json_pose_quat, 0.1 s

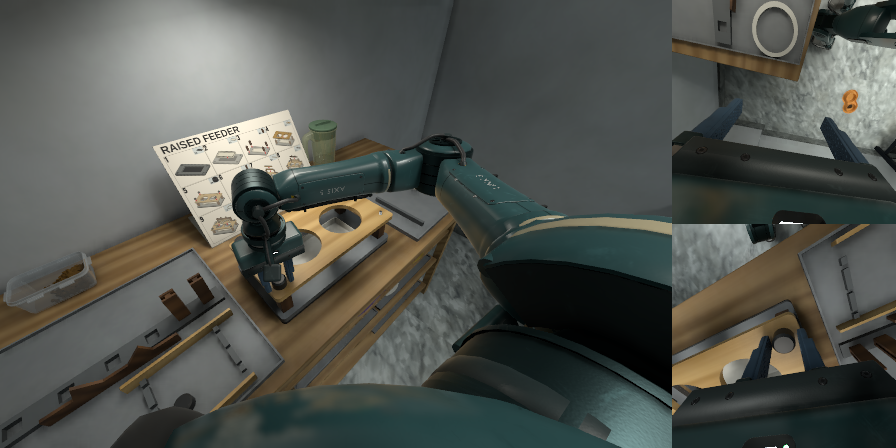R 404 -113 122, 1 -1 -100, 4 100 -1, 37. L 242 413 278, 1 0 -100, -98 -18 -1, 110. Base. Head -34 42. Camera 99 -47 536, 62 -41 -67, -56 -83 0
{"right": {"position": [0.404, -0.113, 0.122], "rotation": [0.004, 0.018, 1.000, -0.004], "gripper": 0.037}, "left": {"position": [0.242, 0.413, 0.278], "rotation": [0.003, -0.767, 0.642, -0.002], "gripper": 0.110}, "base": [0.000, 0.000, 0.000], "head": [-0.590, 0.733]}

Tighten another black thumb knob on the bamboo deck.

{"right": {"rotation": [0.005, -0.220, 0.975, -0.003]}}
